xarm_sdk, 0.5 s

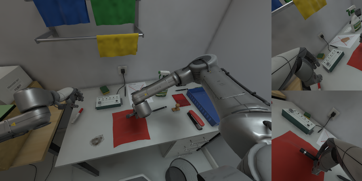R 546 -100 773, 0 0 -100, 100 3 0, 0, tips 18 40 123, 19 64 124, 7 48 70, -11 46 62. L 573 239 963, 17 -6 -98, -93 33 -18, 26, tips 15 -29 134, 25 -72 135, 7 -72 135, -11 -72 131. Base. Head -11 43. Camera 137 -15 1413, 71 -15 -68, -20 -98 0
right.set_servo_cartesian([546.2, -99.9, 773.1, -179.9, 0.2, 91.7])
right.set_gripper_position(0)
right.move_thumb(17.8, 39.7, 122.6)
right.move_index(18.7, 63.6, 123.8)
right.move_middle(6.8, 47.7, 69.8)
right.move_ring(-10.9, 46.1, 61.6)
left.set_servo_cartesian([572.6, 238.7, 962.5, -169.9, 0.0, -109.6])
left.set_gripper_position(217)
left.move_thumb(15.1, -29.3, 134.1)
left.move_index(25.0, -71.9, 135.2)
left.move_middle(6.8, -72.1, 135.1)
left.move_ring(-11.2, -72.2, 131.3)
base.move(0.0, 0.0, 0.0)
head.move(-11.5, 42.9)

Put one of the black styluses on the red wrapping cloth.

right.set_servo_cartesian([557.1, -45.1, 760.2, -179.7, 0.2, 90.3])
right.move_thumb(17.8, 45.5, 120.5)
right.move_index(19.6, 58.3, 121.7)
right.move_middle(6.7, 47.7, 69.8)
right.move_ring(-10.9, 46.1, 61.5)
left.set_servo_cartesian([572.7, 239.2, 962.4, -169.8, 0.0, -109.6])
left.move_thumb(15.3, -28.7, 134.5)
left.move_index(25.2, -72.3, 135.3)
left.move_ring(-11.2, -72.5, 131.0)
base.move(0.1, 0.0, 0.0)
